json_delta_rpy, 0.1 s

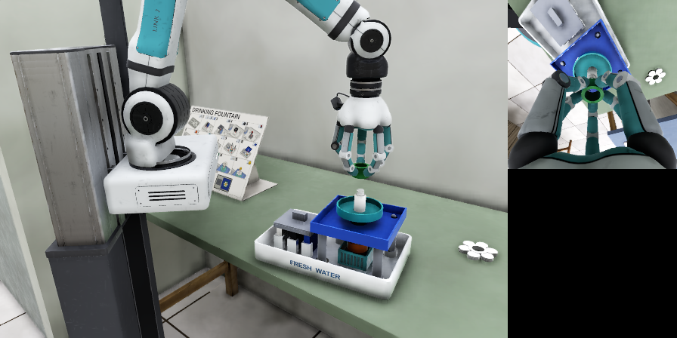R 483 -60 233, 0 1 -100, 83 -56 -1, 28, tips 0 -21 145, 21 -7 145, 13 18 146, -13 19 145, -21 -7 145. Base. Camera 253 -804 506, 1 94 -34, 100 -2 -4

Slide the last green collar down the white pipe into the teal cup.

{"arm": {"position": {"x": 0.2, "y": -0.9, "z": -6.3}, "grip": 0.08}}
